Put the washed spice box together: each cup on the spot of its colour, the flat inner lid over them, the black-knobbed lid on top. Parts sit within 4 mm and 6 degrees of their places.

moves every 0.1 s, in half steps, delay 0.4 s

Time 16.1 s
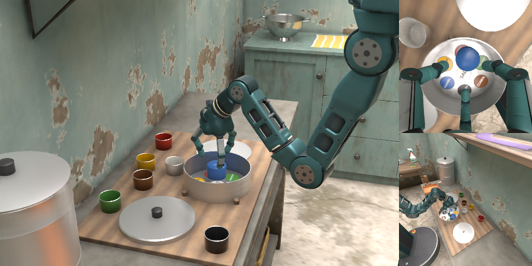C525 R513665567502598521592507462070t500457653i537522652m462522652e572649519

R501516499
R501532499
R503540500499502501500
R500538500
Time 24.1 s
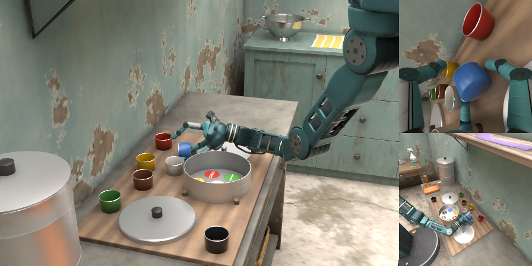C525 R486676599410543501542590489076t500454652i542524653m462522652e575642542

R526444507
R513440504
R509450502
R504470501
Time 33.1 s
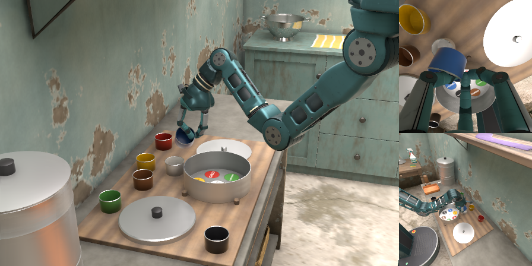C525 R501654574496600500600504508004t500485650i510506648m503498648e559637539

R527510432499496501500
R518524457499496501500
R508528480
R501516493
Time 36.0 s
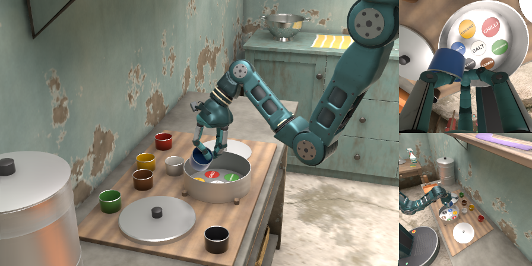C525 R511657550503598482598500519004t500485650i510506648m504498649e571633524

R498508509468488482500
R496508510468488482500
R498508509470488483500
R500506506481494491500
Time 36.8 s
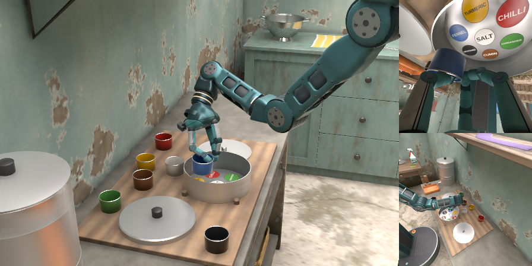C525 R511659552529580447593489536004t500485650i510506648m504498649e557620542

R497520500497500497500
R496536499496500496500
R496546499497500497500
R496550499
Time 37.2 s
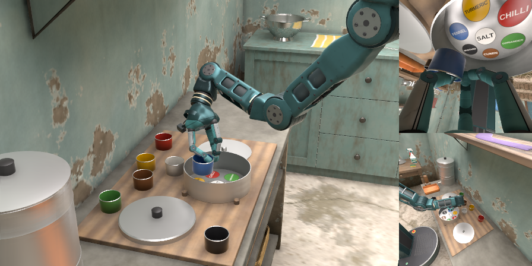C525 R511660551530580447593489536004t500485650i510506648m504498649e556620542

R499550499
R499548499
R500536500
R499524501
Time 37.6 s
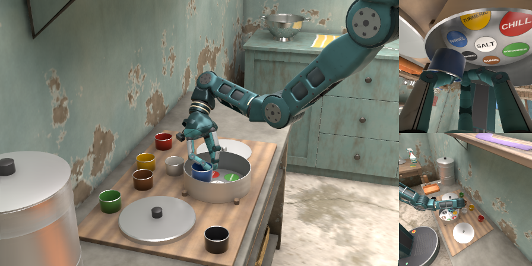C525 R510670551531578446592488536004t500485650i510506648m504498649e555618543

R499512501
R500504500
hold
hold
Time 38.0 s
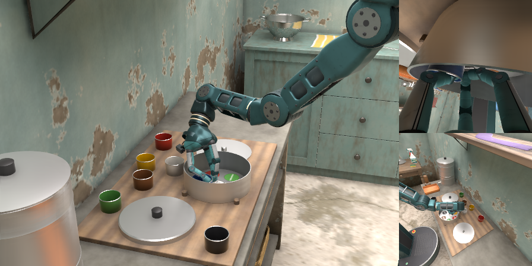C525 R510676551531578446592488536004t500485650i510506648m504498649e554618543

Rt500512494i488493493m514492489
Rt500501500i499500500m501500500
Rt500499500i501500500m499500500
Rt500499499i501500499m499501499
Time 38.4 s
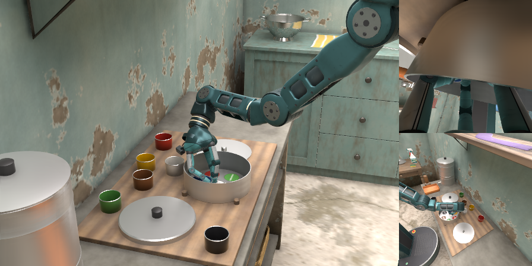C525 R510677551531578446592488536004t500485650i510506648m504498649e554618543

Rt500499499i500500499m498501499
Rt500499499i501500499m498501499
Ri499500499m497501500
Rt500499500i498499500
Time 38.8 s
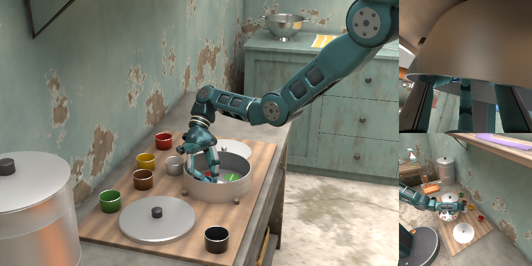C525 R510677551531578446592488536007t500482651i513508649m503499649e555618543

R500490500i496498500m498501501
R500472500
R497452503501502501500i497498499m500500501
R492438506507508507500m501499500
R484438512512514514500t500500501i501501501m494504502
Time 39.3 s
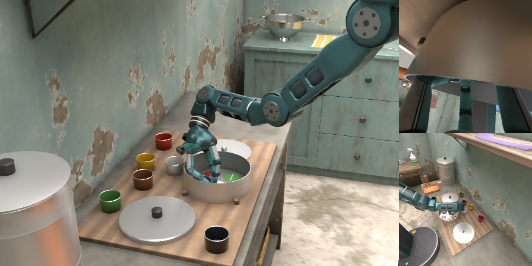C525 R510677551531578446592488536007t500481651i513508649m500500648e555618543

R474450520516520518500i503502502m487507502
R463464528519524520500i504502502m486508502
R457478532521524522500t500500501i504502502m489506502
R453486533521524522500
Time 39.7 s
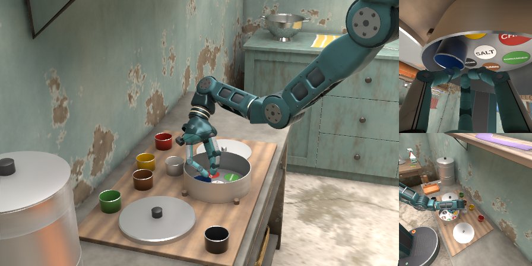C525 R508665552524582448595491531007t500480651i512507649m498501650e557620541

R452492535521524522500
R452494535521526522500i501501501
R452494535521526522500m499501500
R452492532522524523500
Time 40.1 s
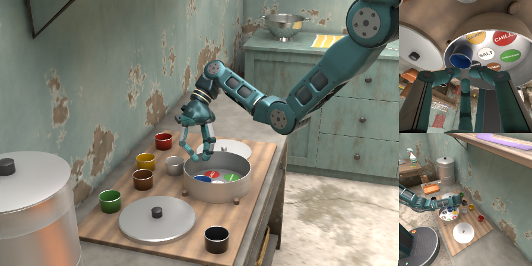C525 R499660559503591459599503514021t500480652i516509652m485509652e560623540

R452494532524524522500
R450494533524524522500
R452494535521524522500
R452494535521524522500
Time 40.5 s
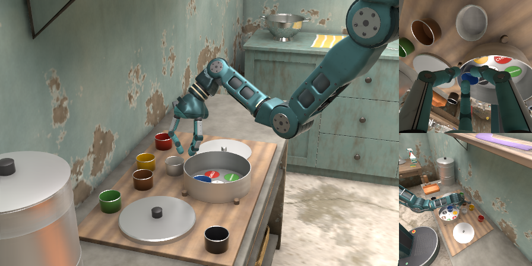C525 R490659566485595471599515500022t500480652i517510652m483510652e561625537

R450494533522526523500
R452496532522524523500
R455496529521522522500
R466496523516518515500
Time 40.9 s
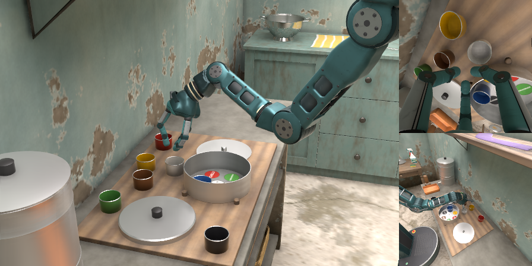C525 R478657574465594493593533485023t500480652i517510653m483510652e562626534

R482498511509510508500
hold
hold
hold
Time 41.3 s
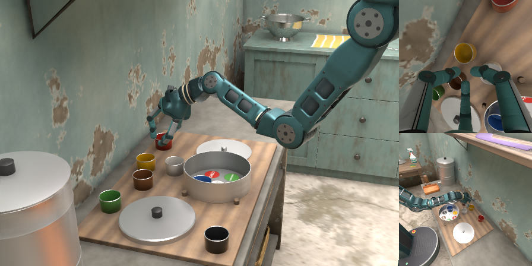C525 R469656580454588510585548478023t500480652i517510653m483510652e561627530

R500504500
R500518500e500518500
R500536500e500536500
R500548500e500548500
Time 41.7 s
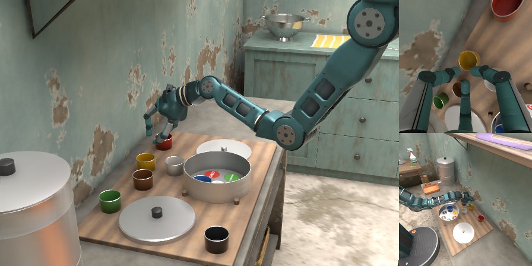C525 R468656581452587514583550477023t500480652i517510653m483510652e561628530

R500546500e500546500
R500540500e500544500
R500528500e499534501
hold
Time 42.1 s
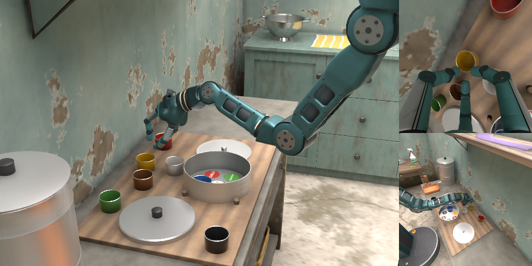C525 R468662581452587514583550477023t500480652i517510653m483510652e561634530

hold
hold
hold
hold
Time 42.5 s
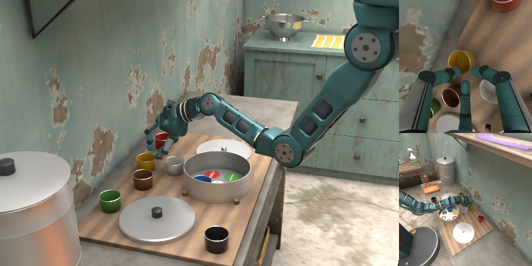C525 R468668581452587513584550477023t500480652i517510653m483510652e561640530

R497518500
R493536502
R493542499
R494534500
R499522499
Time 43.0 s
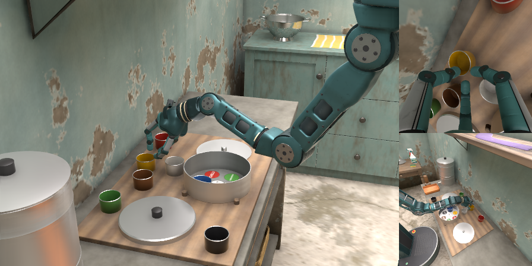C525 R468668581452587514583550477023t500480652i517510653m483510652e561640530

hold
hold
hold
Rt500503500i497498500m502499500
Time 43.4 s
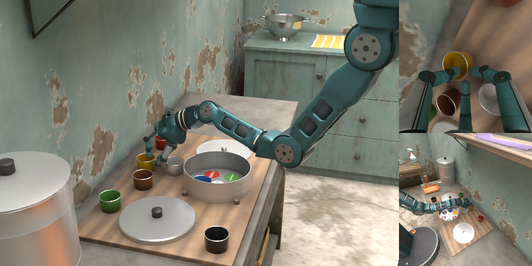C525 R466676581452587513584550477023t500480652i517510653m483510652e561640530

Rt500505500i495497500m504498500
Rt500505500
Rt500505500i495497500m504497500
Rt500505500i495497500m504497500
Rt500505500i495497500m504497500
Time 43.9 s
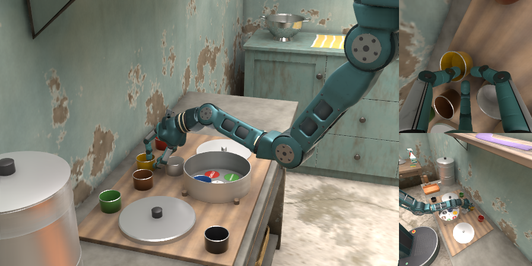C525 R466676581452587514583550477021t500482652i516509653m484509652e561640530

Rt500500499i499500500m505497500
Rt500506497i493496496m507496496
Rt500516491i480489486m518489487
Rt500525485i471483476m526485478
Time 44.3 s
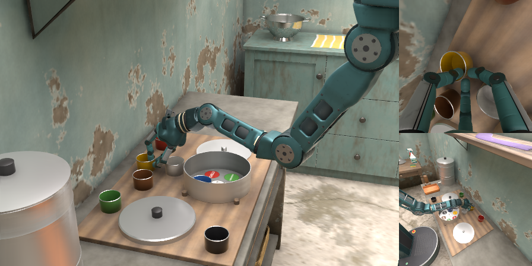C525 R466676581452587514583550477009t500488653i511506653m488507653e561640530

R500496500t500526482i472483475m527484476
R503480500t500521487i479487483m520488484
R508460497500498497500t500518489i482489486m517490487
R522444491498494490500i482489486m517489487
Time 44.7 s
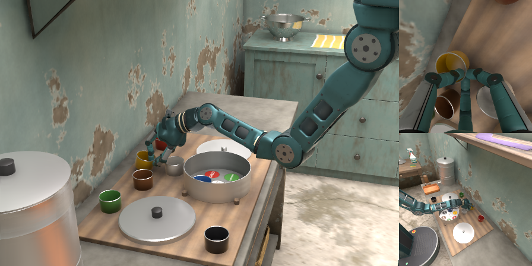C525 R466676581452587513584550477000t500490652i506503651m493504650e561640530

R539436481496490483500i482488486m517489487
R560442471496488478500t500520488i481487485m518488486
R576452464496488475500t500522486i478486482m521486483
R583460462496486475500t500525484i475484479m524485480
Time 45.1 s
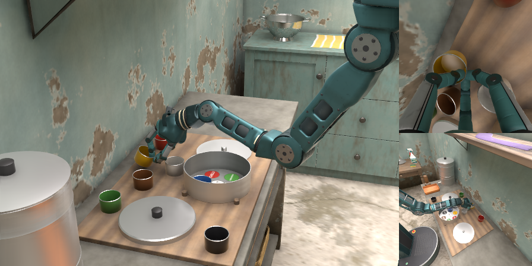C525 R468671581453587513584549477000t500490651i505503650m494504650e561640530

R585462461496486475500t500526483i474483477m525484478
R583464460496486475500i474483477m525484478
R583466460496488475500i475483477m524484478
R578474463495488476500i475483477m524484478
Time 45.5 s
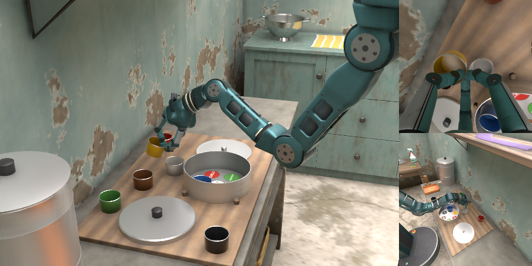C525 R481660575466594508592535484000t500490651i505503650m494504650e563641530

R568486467495490479500i475483477m524484478
R549508477496490483500i475483477m524484478
R529524486497492486500t500526482i475483477m524483478
R512520492t500524485i478484481m521485482
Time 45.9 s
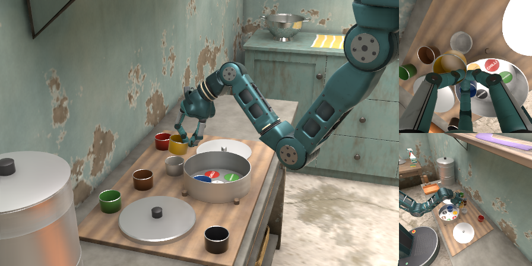C525 R498653566482598504598519492000t500490651i505503650m494504650e565642530

Rt500519489i484487487m515488488
R500500500i484487487m515488488
Ri484486487m515487488
R499504501t500519488i484486487m515487488
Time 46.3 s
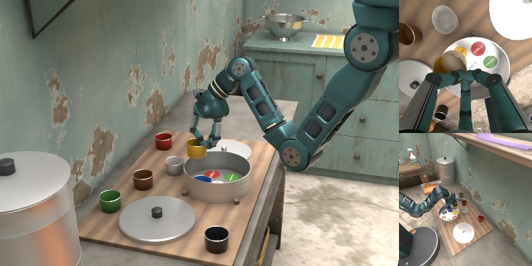C525 R508655562493600500600507497000t500490651i505503650m494504650e566643529

R496520502504500498500i484486487m515487488
R493540502508500500500i484486487m515487488
R494554500508500500500i484486487m515487488
R497558500507500501500i485486487m515487488
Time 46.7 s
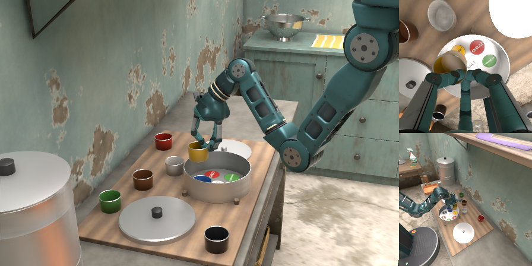C525 R507655562493600500600507497000t500490652i505503651m494504650e566643529

R499558501t500520488i485486487m514487488
R500554500i485486487m514487488
R500544500i485486487m514487488
R500532500i485486487m514487488
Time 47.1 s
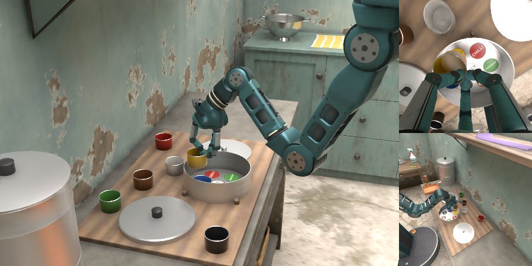C525 R506664562493600505600507498000t500490651i505503651m494504650e570645524

R500516500t500520487i485485487m514486488
R500506500i485485487m514486488
Ri485485487m514486488
Ri485485487m514486488
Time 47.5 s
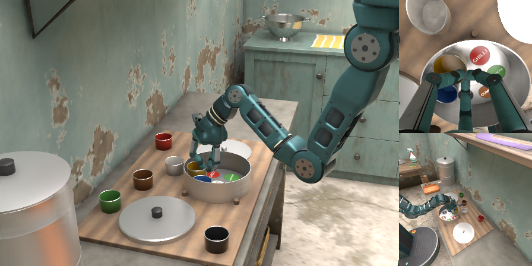C525 R506674563493600506600507498000t500490651i506503651m494504650e574647521

Rt500516491i488490491m511490492
Rt500506497i496496497m504496497
Rt500499500i501500500m499500500
Rt500499500
Rt500499500i501501500m499501500
Rt500498500i502501500m498501500
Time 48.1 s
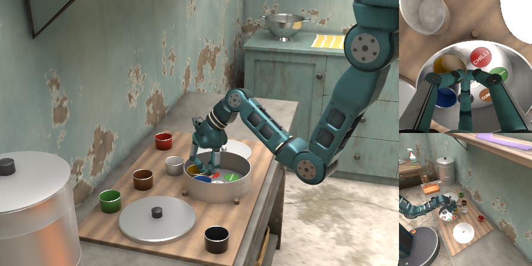C525 R506675563493600506600507498001t500489652i506504651m493504651e574647521

Rt500497500i503502500m497502500
Rt500497499i503502500
Ri504502500m497502500
Rt500499500i504502501m497502501
R500498500t500499501i504502501m497502501
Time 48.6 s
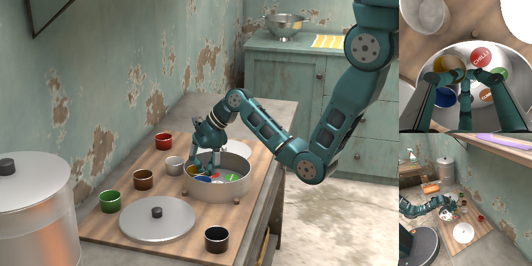C525 R506675563493600506600507498007t500486652i509505651m491505651e574647521

R500490500t500499501
R500478500501498499500i502501501m498501501
R497456500507492498500
R494440503513484498500
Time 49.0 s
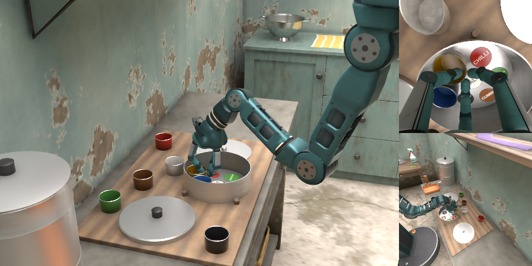C525 R506675563493600506600507498014t500484652i513507652m487507651e574647521

R487438518517478496500t500499500
R479450532520474496500
R467472548522470496500
R461496557522468496500
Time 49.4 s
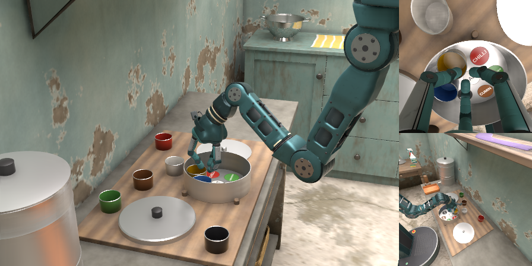C525 R506667563493599510600507504017t500483652i515508652m486508652e571646523

R459508563524468495500
R459514563524470495500
R459514560524470498500
R460516561524468498500
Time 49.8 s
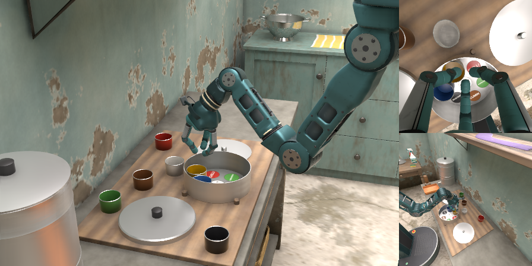C525 R500661572492597524597502525018t500482652i515508652m486508652e564642528

R460514561524468498500
R460514561524468498500
R460514561524470498500
R460516561522470496500
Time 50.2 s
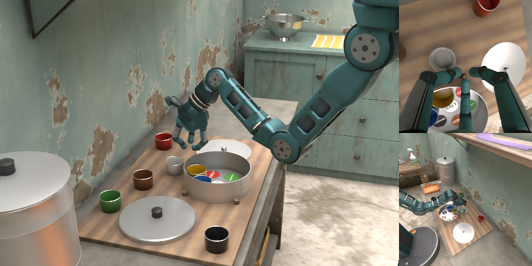C525 R491664585489592538589492545018t500482652i515508652m486508652e559638534

R459516563524468495500
R460514561524468498500
R464512557521472498500
R469512548518476498500
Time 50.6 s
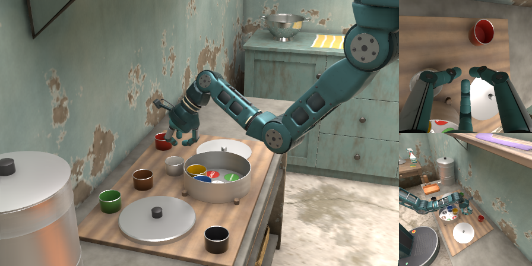C525 R482667598482585549577481561018t500482652i515508652m486508652e554632539

R481506529513484498500
hold
hold
hold
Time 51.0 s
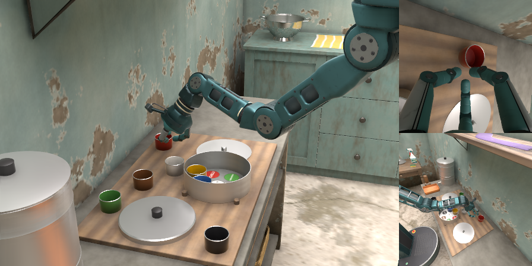C525 R474670611472577557561468572018t500482652i515508652m486508652e549625546

hold
hold
R496518507t500496500i504502500m496502500
R495534514499500501500
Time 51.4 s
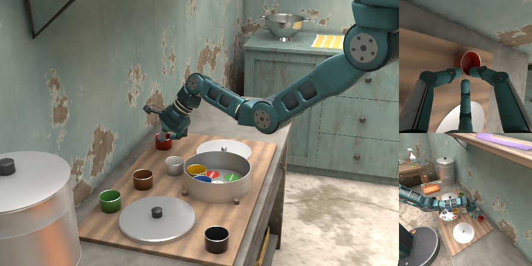C525 R474669612472576558560467573018t500482652i515508652m486508652e549624546

R496538513
R499532507
R500520503
hold
R500500500
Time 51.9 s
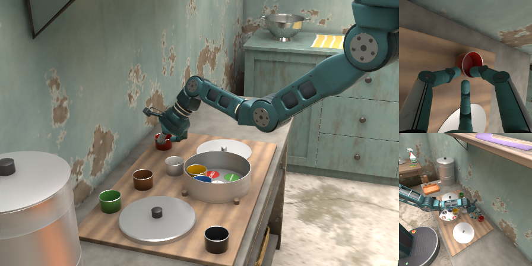C525 R473674613471577557561468573024t500479652i517510652m483510652e548622548

hold
Rt500502500i497499500m502499500
Rt500504500i496497500m504498500
Rt500504500
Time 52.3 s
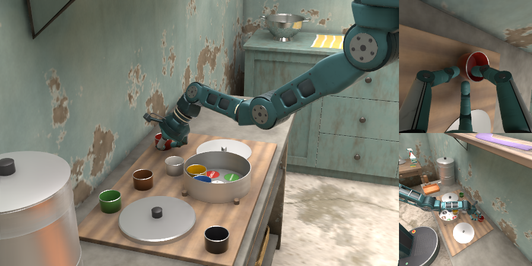C525 R473677614471576558561468573026t500479652i518511653m482511652e548622548

Rt500504500i495497500m504498500
Rt500504500i495497500m504498500
Rt500504500i495497500m504498500
Rt500504500i495497500m504498500
Rt500504500i499499499m502499500
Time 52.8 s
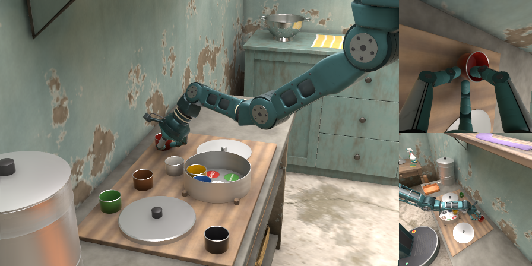C525 R473677614471577558561468573017t500483652i514508653m485508652e548622548

Rt500505498i492495495m507496496
Rt500514492i480488486m519489487
Rt500521485i470483475m529484476
Rt500521486i470483474m526485478
